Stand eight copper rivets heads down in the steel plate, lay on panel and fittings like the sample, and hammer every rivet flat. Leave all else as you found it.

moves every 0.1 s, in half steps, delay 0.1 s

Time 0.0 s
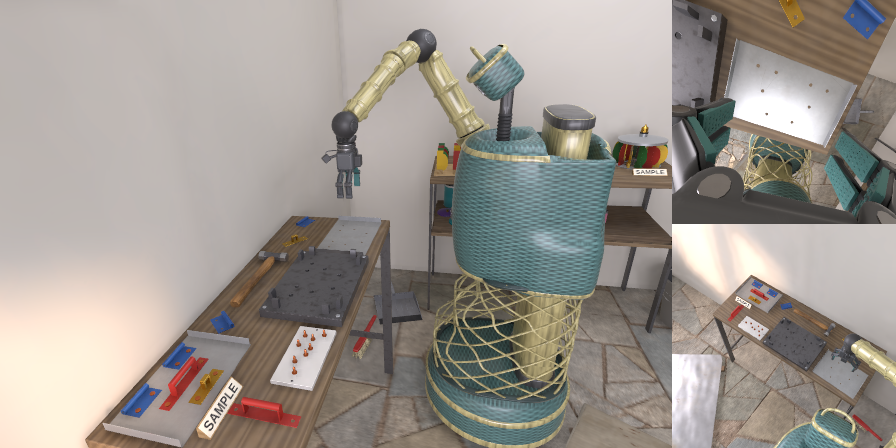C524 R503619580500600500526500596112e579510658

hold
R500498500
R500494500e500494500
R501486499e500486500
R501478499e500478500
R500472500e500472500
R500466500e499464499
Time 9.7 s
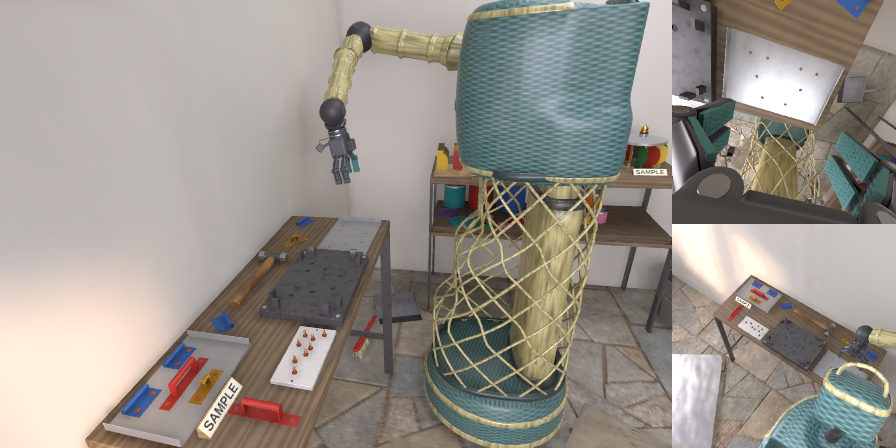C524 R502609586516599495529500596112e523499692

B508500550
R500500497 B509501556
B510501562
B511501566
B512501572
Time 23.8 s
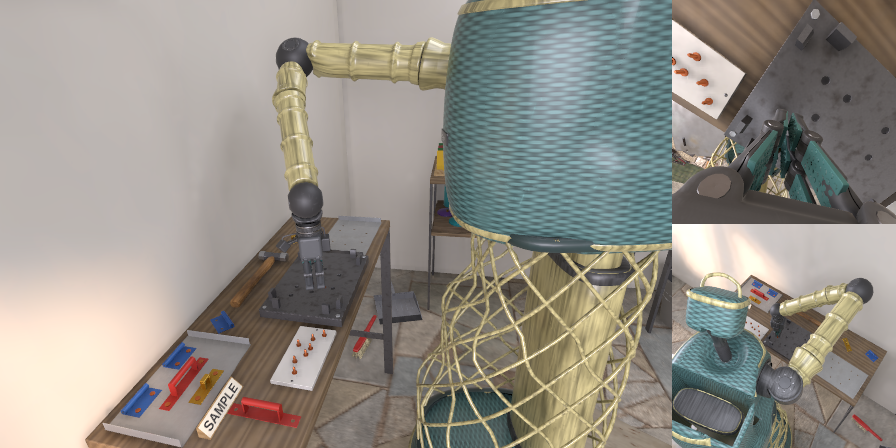C524 R476642477500600499493501600005e470509570

R520520553
R514524536
R511526523
R505518512
hold
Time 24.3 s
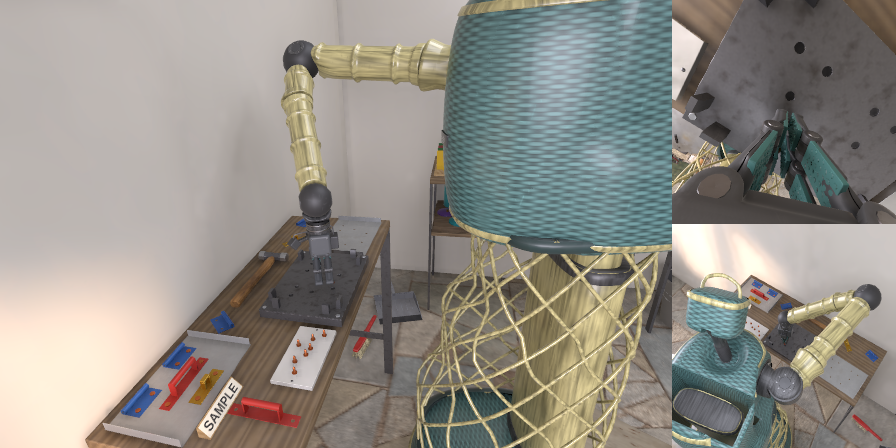C524 R480648489500600500494500600005e474512580

hold
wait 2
R500508500
R499518501
R500520500
R499514499
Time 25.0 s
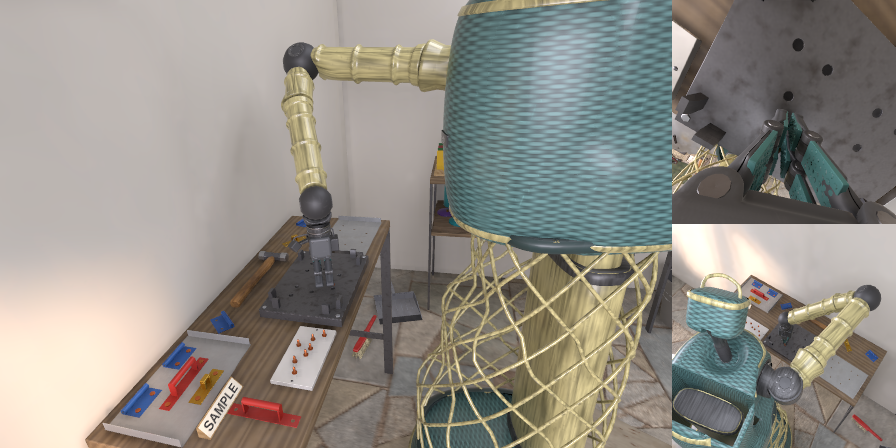C524 R480650489500600500494500600005e473513579

R499512499e499512501
R500510500e500514503
hold
hold
hold
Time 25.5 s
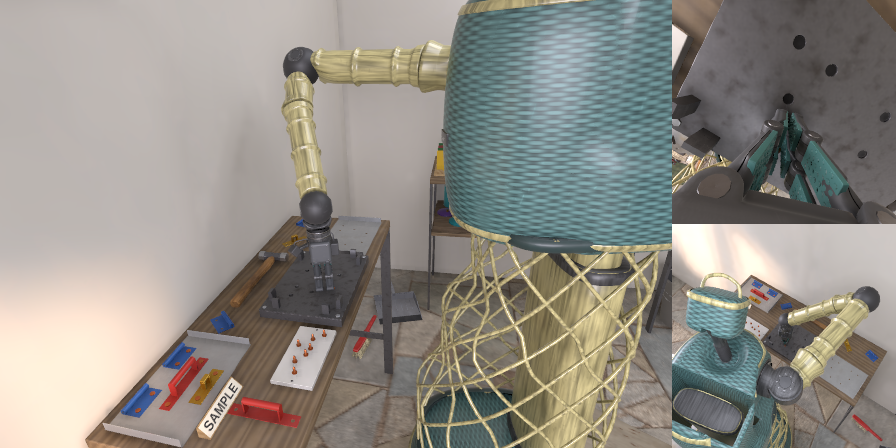C524 R480653489500600500494500600005e473516579

R501500499500500500510
R501500499500500500509
hold
R500500500
R499496499
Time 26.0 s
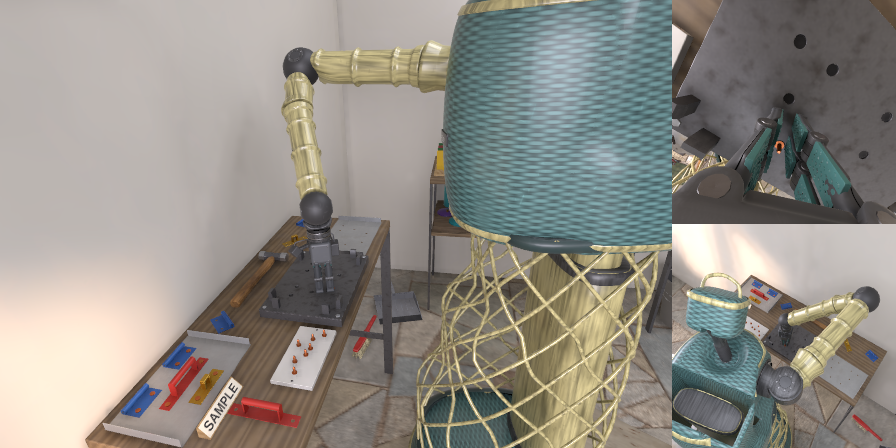C524 R480653489500600500493500600015e473516579

R498476496
R493456486
R485454460
R476464433e481482452
R469482417e475500435
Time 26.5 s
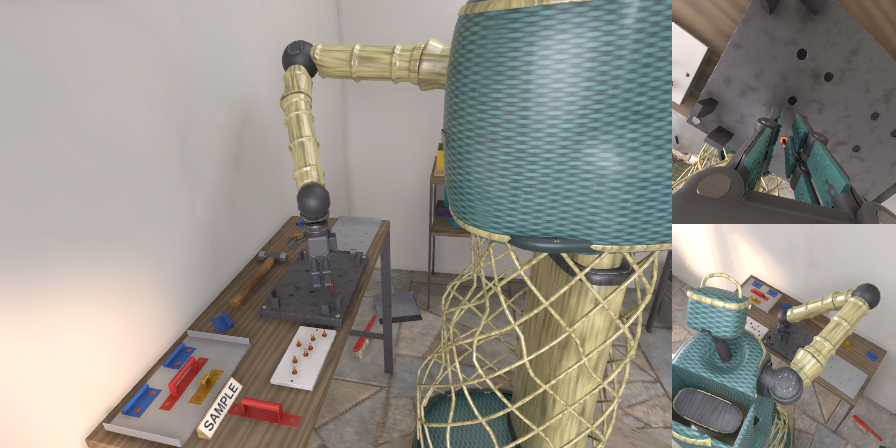C524 R478646485500600500493500600015e472511577

R465492410e473508425
R465498407e474512421
R465498407e478518422
R466500409e481518425
R466500411e484518424
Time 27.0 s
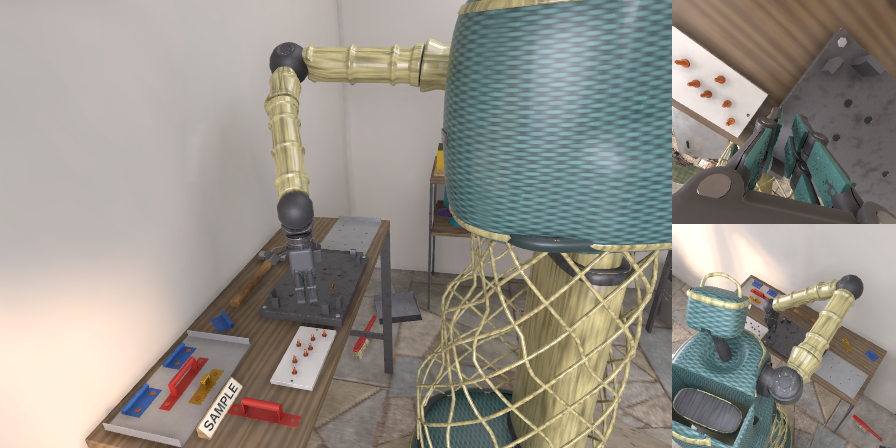C524 R469643462501600500494500600015e466513557

R469504417e486516431
R474510426e491522438
R476516439e493526448
R484528454e495532458
R485528468e494526468
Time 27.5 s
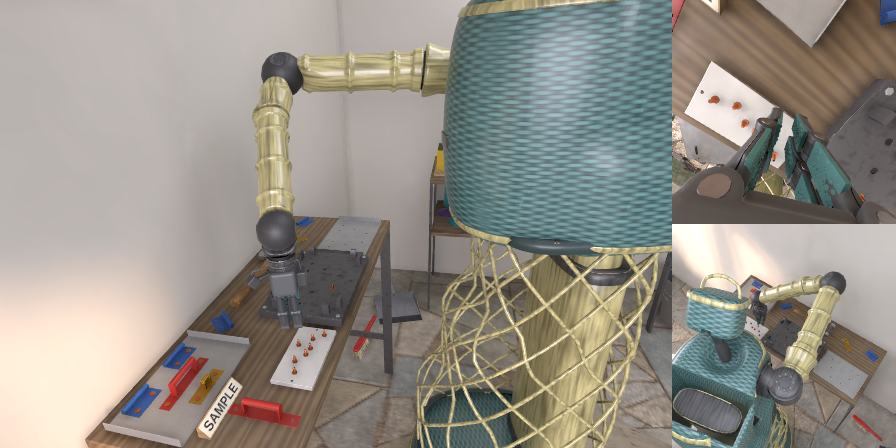C524 R462646441501600500494500600015e463519539

R495532482
R497518492
hold
hold
hold
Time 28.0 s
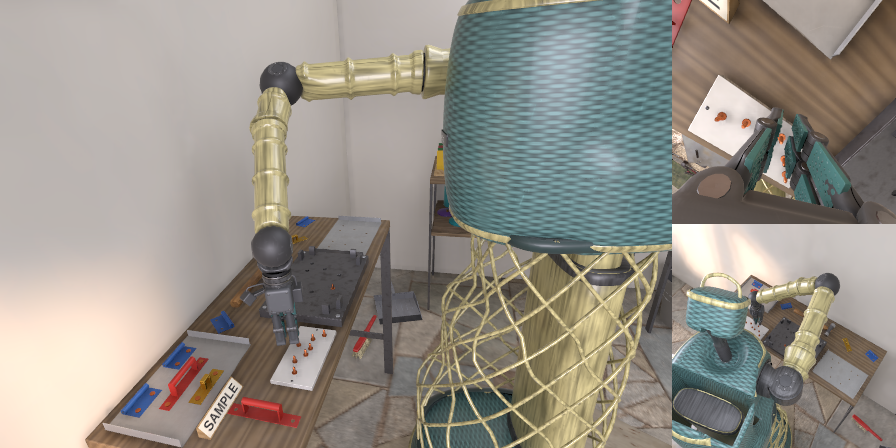C524 R460651436501600500494500600015e462523534

R501510501
R501522501
R501524501
R500518503
R501510501e500512503
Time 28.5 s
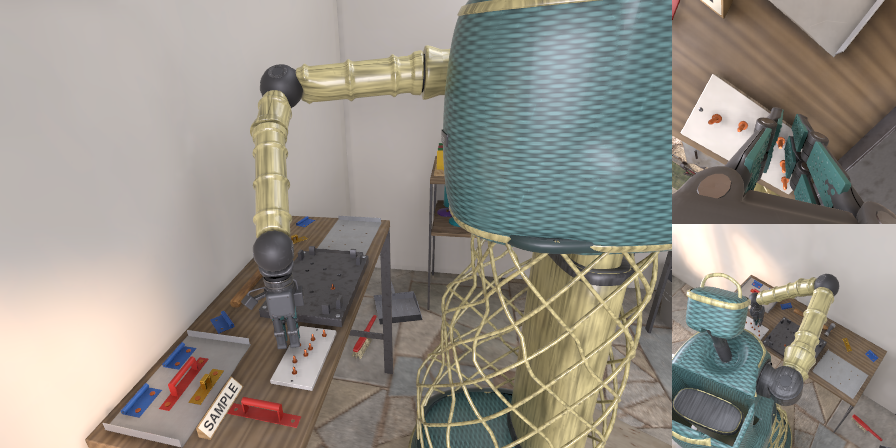C524 R460655436501600500494500600015e462525533

R500504500e500508506
Re500502503
hold
R501500499501500501485
hold
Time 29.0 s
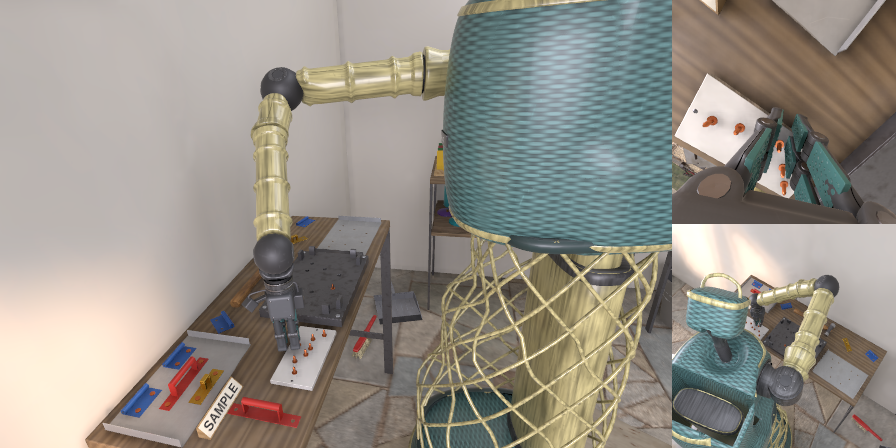C524 R460656437501600500494500600015e462527533

hold
hold
R501496501
R502474504
R505450512e502466525
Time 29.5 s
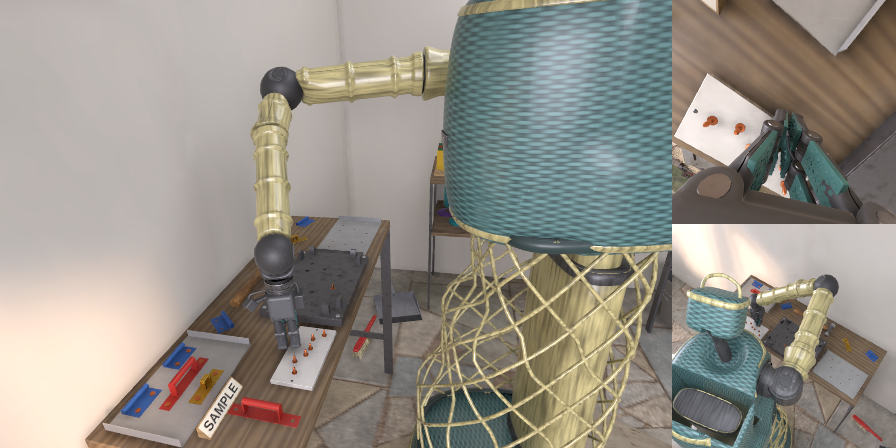C524 R460656437500600500494500600004e462526533

R514438539e504454549
R522444565e508448569
R531464586e512456580
R536482596e516472584
R537494600e519476587
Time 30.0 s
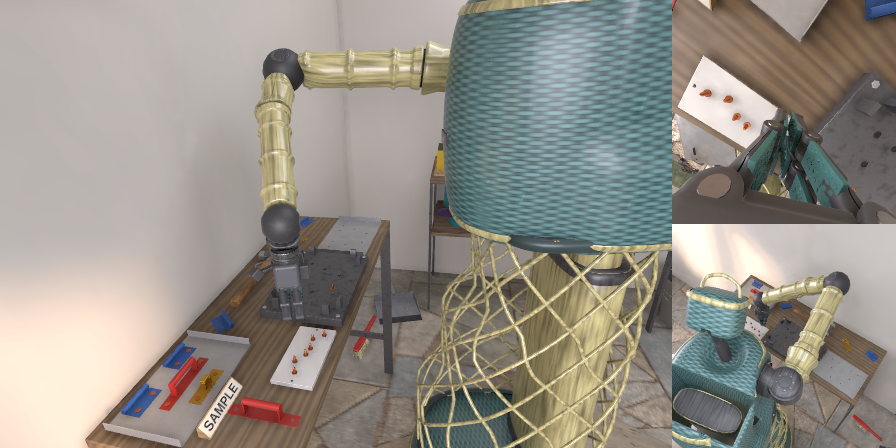C524 R464643449499600500493500600004e464515546

R539500598e521482582
R536498598e523480582
R536502598e528484586
R537502600e532484587
R537500600e536486586
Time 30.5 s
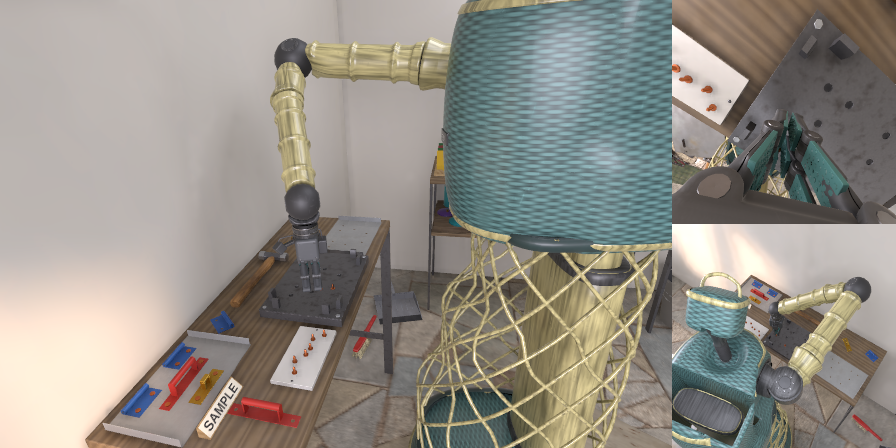C524 R474642476499600500493500600004e470509570

R534500591e538488581
R532504584e537492573
R527510569e531496559
R522518557e526506549
R515526540
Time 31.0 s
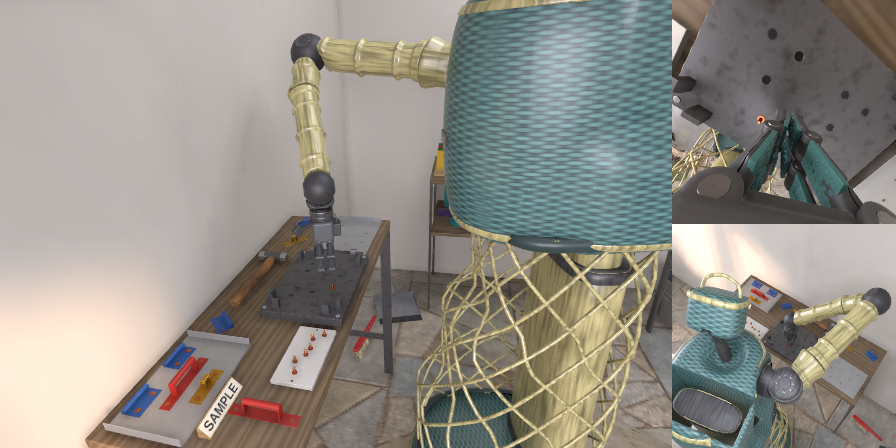C524 R483643500500600500494500600004e480507591

R509528526
R505518512
hold
hold
hold
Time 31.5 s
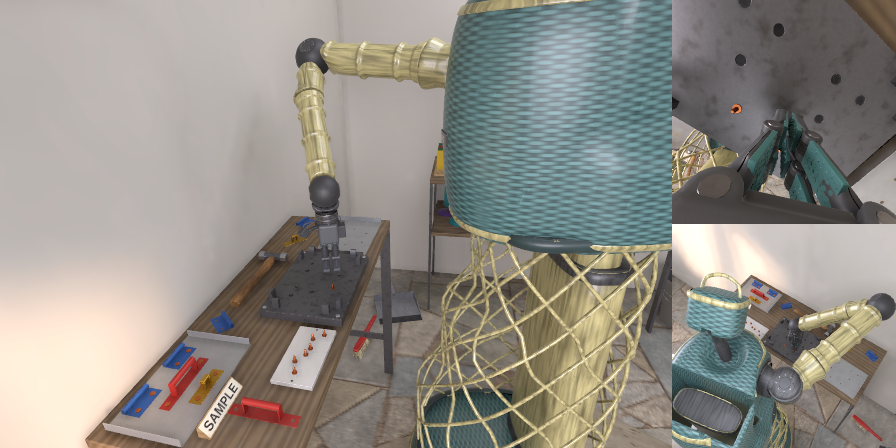C524 R485648506500600500494500600004e482510595

R500508500
R500516500
R501518499
R501514499
R501512499
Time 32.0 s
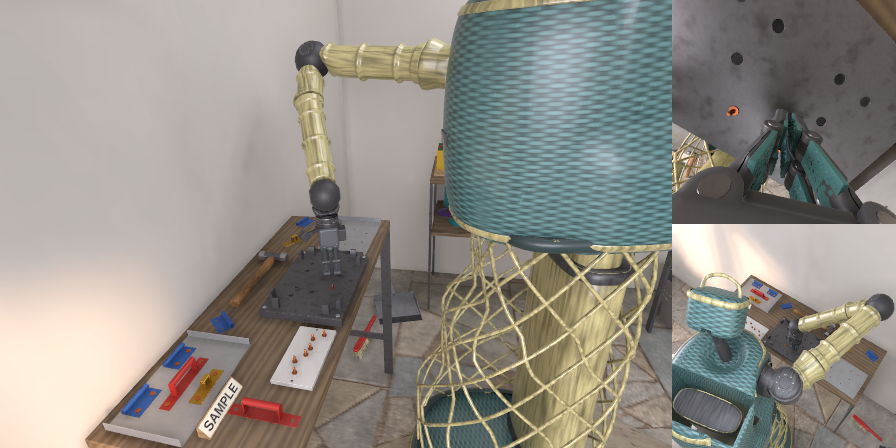C524 R485651506500600500494500600004e481512595

R500510500
hold
hold
R501500499
hold
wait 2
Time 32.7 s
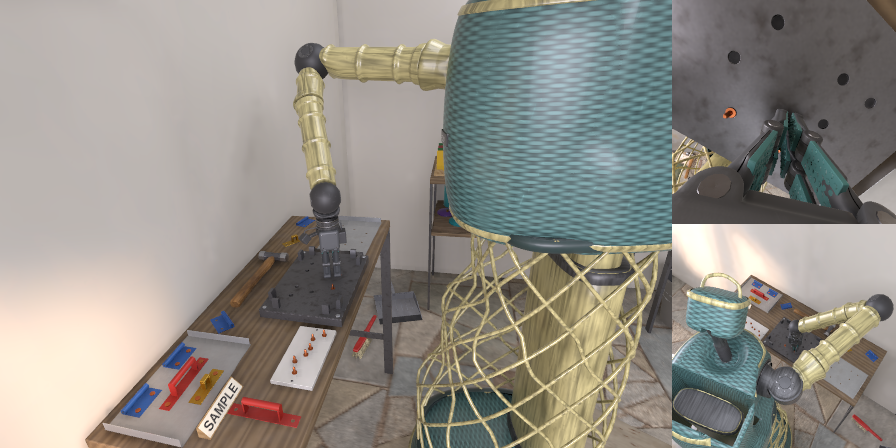C524 R485653506500600500493500600004e481514594

R500500500500500500510
R500500500500500500509
hold
R501498499
R500484494
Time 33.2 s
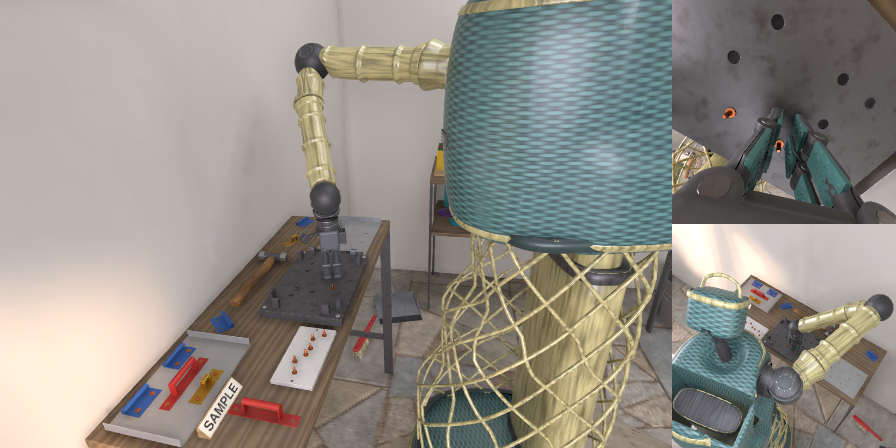C524 R485653506500600500493500600015e481514594

R498460487
R491452465
R482460430e474482453
R474478405
R472492395
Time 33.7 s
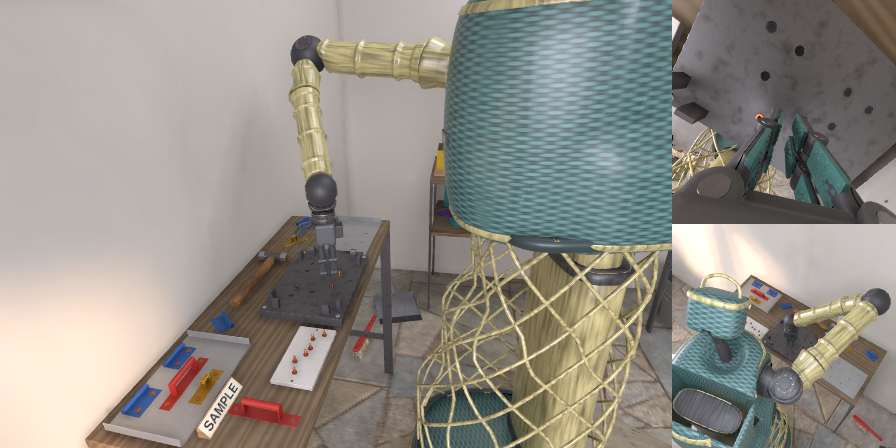C524 R482644496500600500493500600015e479508589

R472498393e458512409
R473498391e462516407
R472498393e468518413
R472500393e472516411
R472502395e476518412
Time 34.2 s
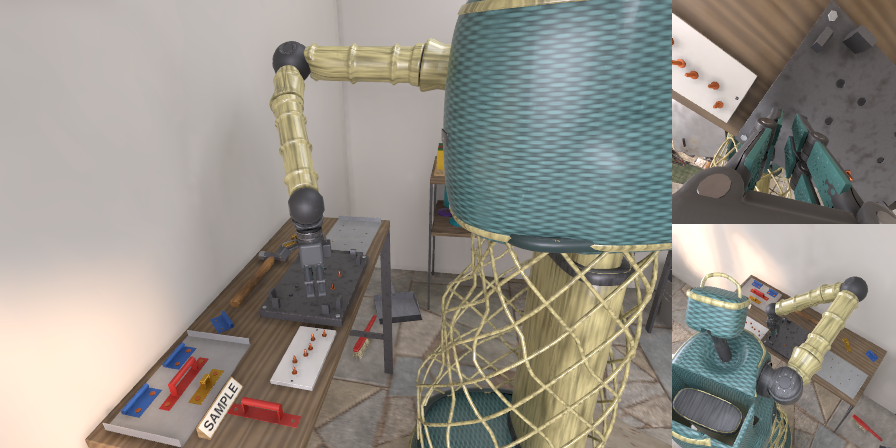C524 R475643467500600501494499600015e468512564

R474502402e481518419
R479510415e486524426
R482520430e489530440
R487528448
R491534468
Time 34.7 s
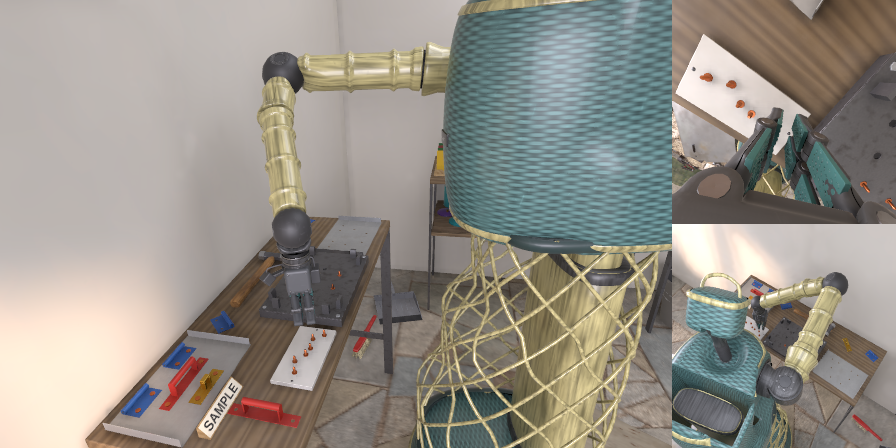C524 R469646444500600501494499600015e463518542

R495528485
hold
hold
R500498500
hold
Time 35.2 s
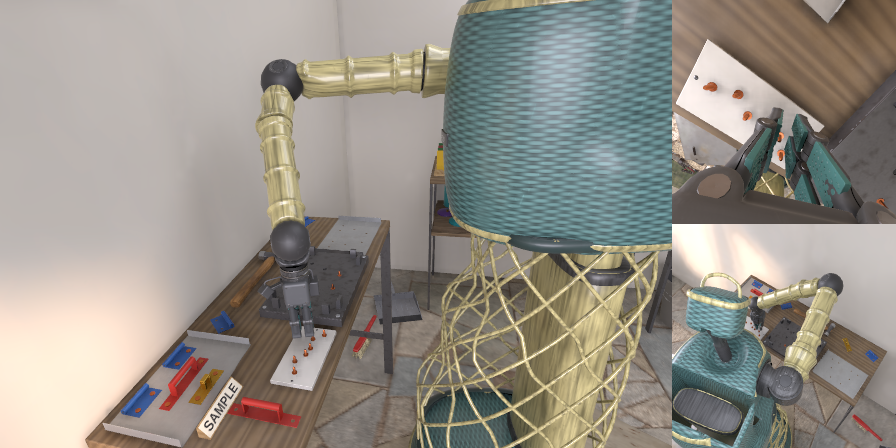C524 R468651441500600500494500600015e462522537

R500506500
R500518500
R500524500
R500522500
R500514500e500514503
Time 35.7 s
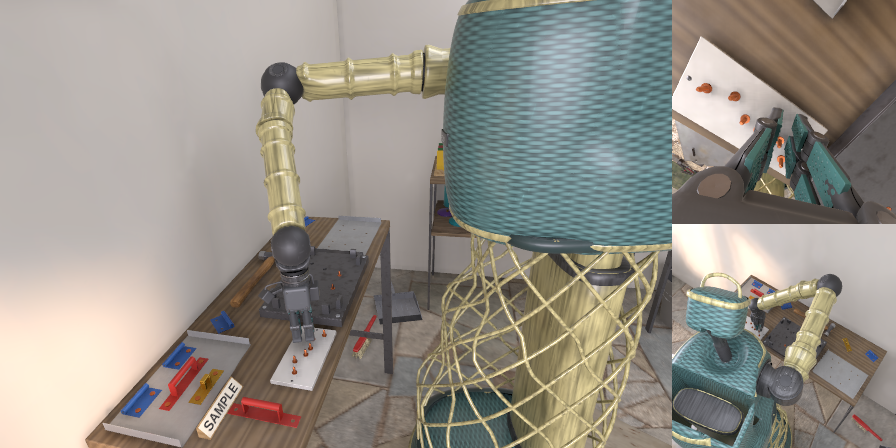C524 R468655441500600500494500600015e462524536

hold
R500502500
hold
hold
R500500500500500500485
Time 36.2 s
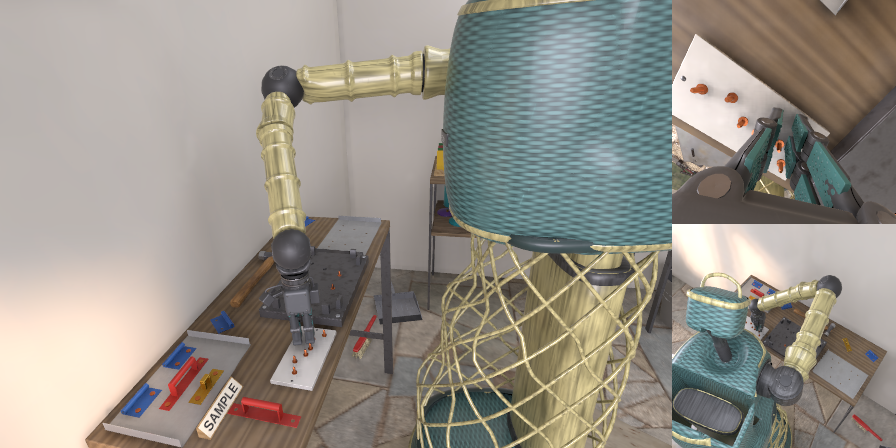C524 R468656441500600500494500600015e462526536

hold
hold
hold
hold
hold
R501486501
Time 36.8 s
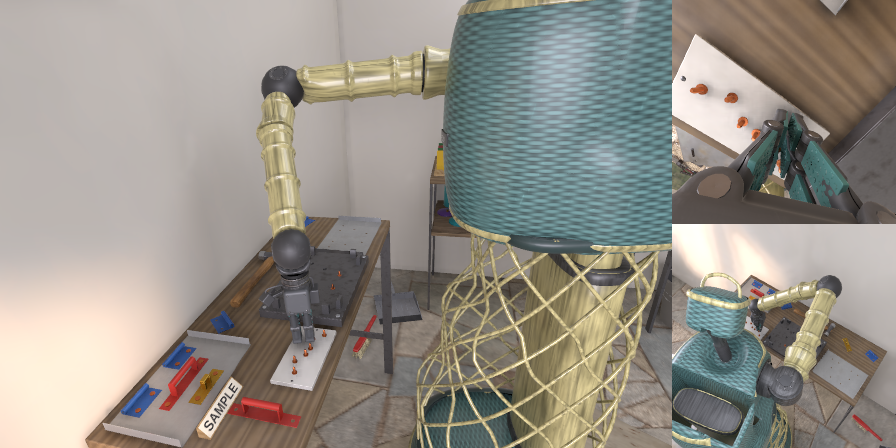C524 R468656441500600500494500600005e462526536

R500462506
R498446520e503458530
R497440546e508454555
R497452570e512454577
R494470588e517466587
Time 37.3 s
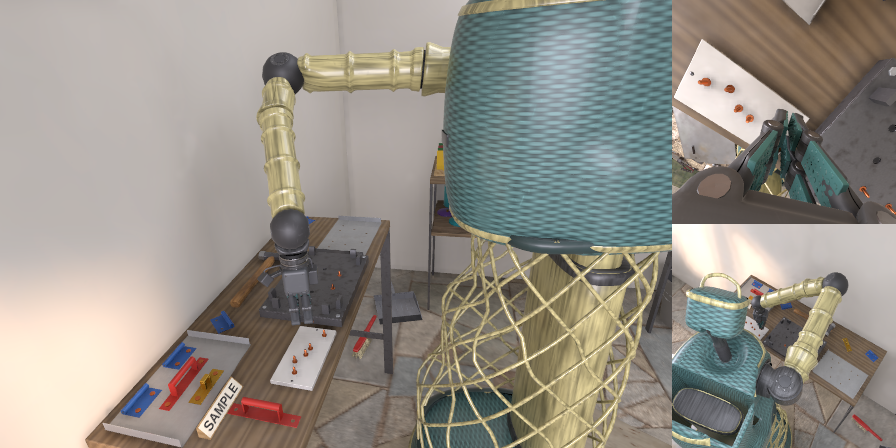C524 R468645448499600500493500600004e463518543

R495488597e520476589
R493496598e522478586
R494500594e523480579
R497504585e524490575
R495508575500500500500
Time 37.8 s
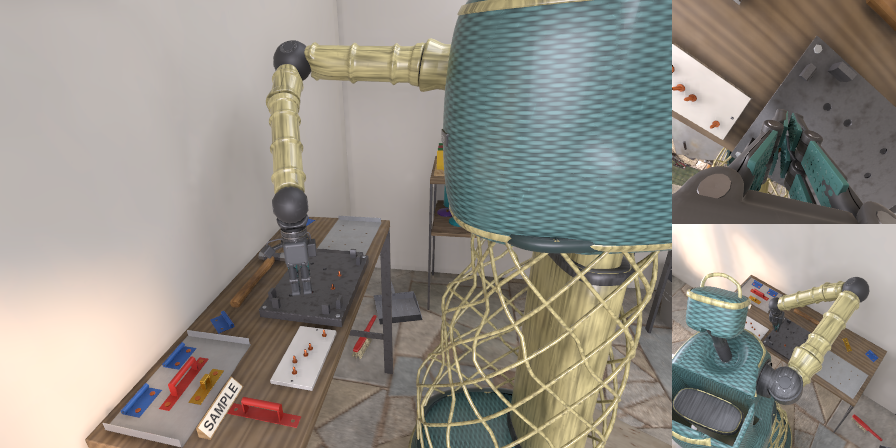C524 R466642473500600500493500600004e468511565

R497516561
R497522546
R498528530
R498522517e504518514
R499510507e502512507
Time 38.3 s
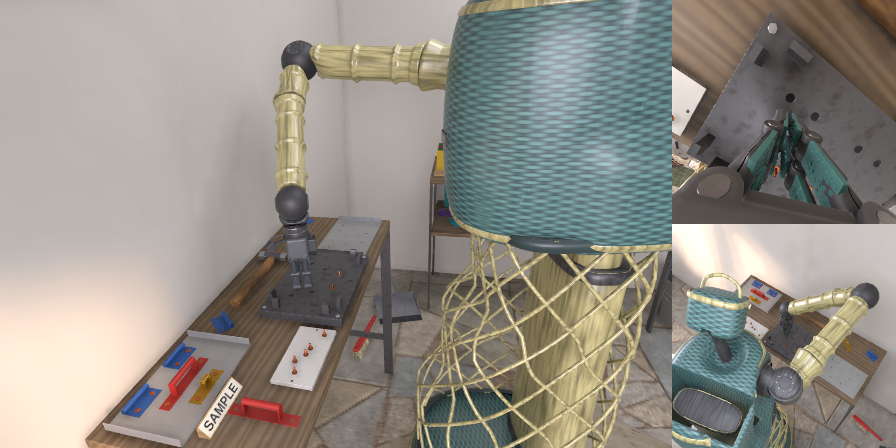C524 R465648486500600500493500600004e473511577

hold
R501500499
hold
hold
R501508501
